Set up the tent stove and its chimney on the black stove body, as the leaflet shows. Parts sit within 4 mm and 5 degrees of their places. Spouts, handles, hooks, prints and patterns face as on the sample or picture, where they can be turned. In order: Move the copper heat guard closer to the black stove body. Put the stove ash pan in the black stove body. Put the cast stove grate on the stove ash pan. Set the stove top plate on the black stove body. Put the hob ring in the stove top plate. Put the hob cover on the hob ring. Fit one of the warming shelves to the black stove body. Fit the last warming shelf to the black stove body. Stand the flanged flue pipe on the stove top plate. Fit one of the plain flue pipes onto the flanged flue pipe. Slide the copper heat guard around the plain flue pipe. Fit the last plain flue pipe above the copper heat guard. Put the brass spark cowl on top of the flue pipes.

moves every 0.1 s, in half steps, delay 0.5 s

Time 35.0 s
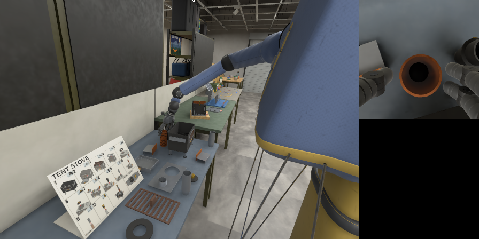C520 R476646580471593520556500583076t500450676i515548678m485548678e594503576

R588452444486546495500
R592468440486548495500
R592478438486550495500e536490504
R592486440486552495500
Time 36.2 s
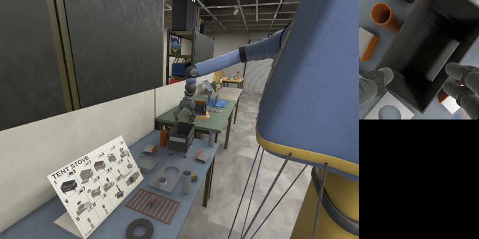C520 R519614553489598516598508516076t500450676i515548678m485549678e620490581

R559578462498540494500
R536576474498530496500
R517562487498516498500
R504538494500506500500
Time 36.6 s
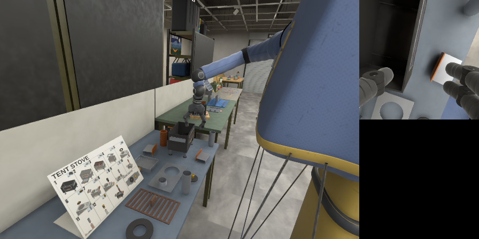C520 R537620542499599514598504479076t500450676i515548678m485549678e623493581

R502516496
hold
hold
hold
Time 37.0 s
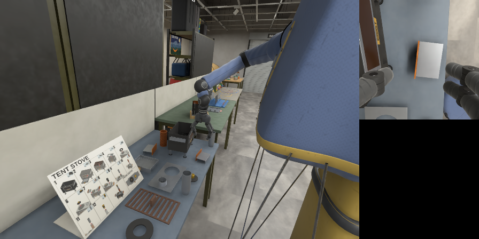C520 R548636535506599512589500455076t500450676i515548678m485549678e620501580

R498510500t500508500i500492500m500492500
R496526502t500512500i500488500m500488500
R496536504500500498500t500512500i500488500m500488500
R496538506t500512500i500488500m500488500
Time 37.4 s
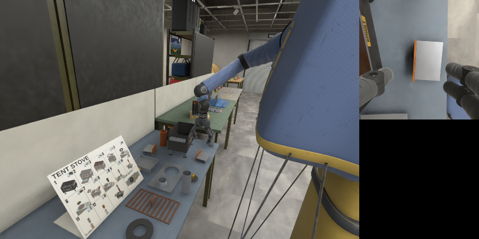C520 R548639535506599512589501454076t500450676i515548678m485549678e620502579

R494538504t500512500i500488500m500488500e486514497
R496540502t500512500i500488500m500488500
R496538502t500501500i500499500m500499500
R498540502t500507498i500494498m500494498
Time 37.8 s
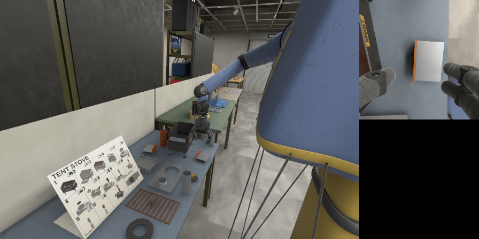C520 R548643535506599512589500454060t500458677i515540678m485541678e618504579

R500540500t500503500i500496500m500496500
R500540500
R500538498t500503501i500497501m500497501
R500536498t500507498i500495499m500495499
